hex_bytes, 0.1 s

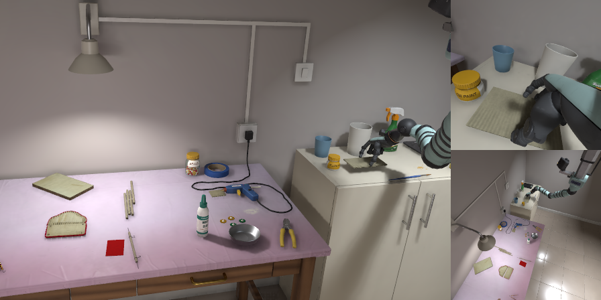R 672 752 1809, -35 93 -7, -16 1 99, 47, tips 14 5 124, 24 87 125, 5 45 63, -12 42 56, -28 40 51. Base. Camera 860, 2 38 92, 100 -6 0

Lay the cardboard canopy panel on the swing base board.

82881177E7A97E986DACE800800800800800800800800800800800800800800800800800800
